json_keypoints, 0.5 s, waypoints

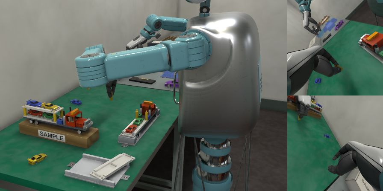R 470 -248 169, 0 0 -100, 86 50 0, 12, tips 15 27 124, 15 66 126, 6 43 74. L 450 59 108, 1 0 -100, -7 100 0, 0, tips 15 -37 124, 16 -58 125, 6 -44 64. Base. Camera -141 1202 589, 34 -87 -36, -93 -36 1
{"right": {"points": [470.6, -248.1, 289.2, 456.4, -255.8, 169.2, 484.3, -239.6, 169.2], "thumb": [14.9, 27.4, 124.1], "index": [15.3, 66.2, 125.6], "middle": [5.9, 43.1, 73.7]}, "left": {"points": [448.4, 59.1, 227.5, 449.1, 68.7, 107.5, 450.5, 48.7, 107.6], "thumb": [15.4, -37.1, 124.2], "index": [15.8, -58.3, 125.2], "middle": [6.4, -44.4, 64.0]}, "base": [0.0, 0.0, 0.000]}

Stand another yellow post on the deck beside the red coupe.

{"right": {"points": [470.5, -248.1, 289.1, 456.5, -255.8, 169.1, 484.0, -239.8, 169.0], "thumb": [14.9, 27.5, 124.1], "index": [14.6, 66.3, 125.6], "middle": [5.7, 43.3, 73.8]}, "left": {"points": [343.3, 169.1, 226.3, 346.9, 177.9, 106.3, 338.5, 159.5, 106.4], "thumb": [16.3, -46.2, 121.3], "index": [17.5, -48.6, 122.2], "middle": [6.4, -45.1, 63.3]}}
